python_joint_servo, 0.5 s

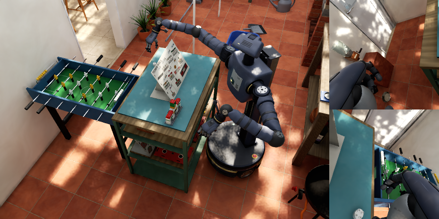R joints 110 73 -95 48 113 -79 -48, 533 -625 1070, 0 1 -100, 92 40 0, 56, tips 15 11 124, 23 83 126, 6 83 125, -10 40 66, -21 39 60. L joints 82 74 -64 126 71 -83 50, 477 300 1043, 0 0 -100, -100 0 0, 35, tips 15 -12 111, 15 -81 112, 6 -43 74, -10 -40 66, -21 -39 59. Torso joints 652. Base. Camera 955 1174 2437, -16 -63 -76, -94 33 -7
right.servo_j([1.917, 1.271, -1.658, 0.844, 1.964, -1.386, -0.832])
right.gripper.move(0.056)
right.move_thumb(0.015, 0.011, 0.124)
right.move_index(0.023, 0.083, 0.126)
right.move_middle(0.006, 0.083, 0.125)
right.move_ring(-0.010, 0.040, 0.066)
right.move_little(-0.021, 0.039, 0.060)
left.servo_j([1.436, 1.298, -1.111, 2.197, 1.240, -1.447, 0.875])
left.gripper.move(0.035)
left.move_thumb(0.015, -0.012, 0.111)
left.move_index(0.015, -0.081, 0.112)
left.move_middle(0.006, -0.043, 0.074)
left.move_ring(-0.010, -0.040, 0.066)
left.move_little(-0.021, -0.039, 0.059)
torso.move(0.652)
base.move(0.000, 0.000, 0.000)

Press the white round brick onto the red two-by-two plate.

right.servo_j([1.643, 1.323, -1.707, 0.884, 2.145, -1.121, -0.967])
right.gripper.move(0.057)
right.move_little(-0.021, 0.039, 0.059)
left.servo_j([1.432, 1.301, -1.113, 2.199, 1.236, -1.442, 0.876])
left.gripper.move(0.036)
left.move_middle(0.006, -0.043, 0.073)
left.move_little(-0.021, -0.039, 0.060)
torso.move(0.654)
